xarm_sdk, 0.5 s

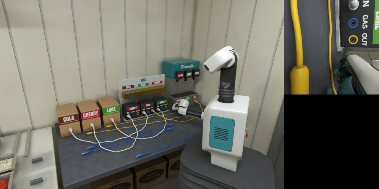R 451 -659 2, -8 -68 -73, 99 -12 0, 17, tips 17 24 106, 17 70 107, 6 44 74, -10 41 66, -21 39 60. Base. Camera -53 824 753, 49 -80 -35, -86 -52 0
arm.set_servo_cartesian([451.4, -659.0, 1.8, -179.8, 43.0, 83.4])
arm.set_gripper_position(154)
arm.move_thumb(16.8, 24.2, 106.0)
arm.move_index(17.1, 69.6, 107.3)
arm.move_middle(6.2, 43.6, 74.0)
arm.move_ring(-10.2, 40.6, 66.1)
arm.move_little(-21.3, 39.1, 59.6)
base.move(0.0, 0.0, 0.0)

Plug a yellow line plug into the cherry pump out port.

arm.set_servo_cartesian([402.8, -667.2, 16.2, -179.1, 43.1, 63.7])
arm.set_gripper_position(103)
arm.move_thumb(16.8, 27.7, 106.0)
arm.move_index(17.1, 65.9, 107.3)
arm.move_middle(6.2, 43.6, 75.0)
arm.move_ring(-10.2, 39.5, 66.1)
arm.move_little(-20.3, 39.1, 59.6)
base.move(0.0, 0.1, 0.0)
